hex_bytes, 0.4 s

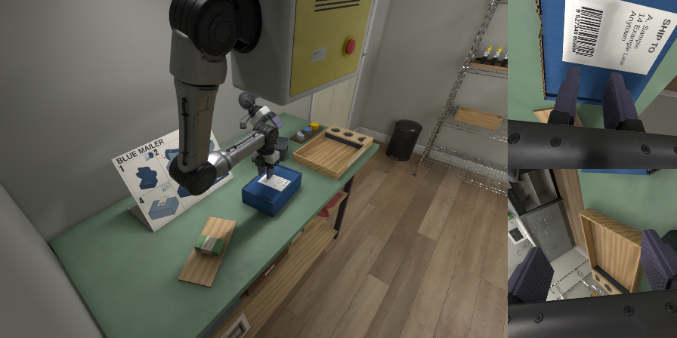R 73 562 1025, 63 64 -44, -52 77 37, 94. L 39 637 825, 3 100 -2, 82 -3 -58, 28. Base. Camera 768, -1 60 80, 100 1 0

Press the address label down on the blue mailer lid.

8008008008008008000003798736BA8418068021EC800800800
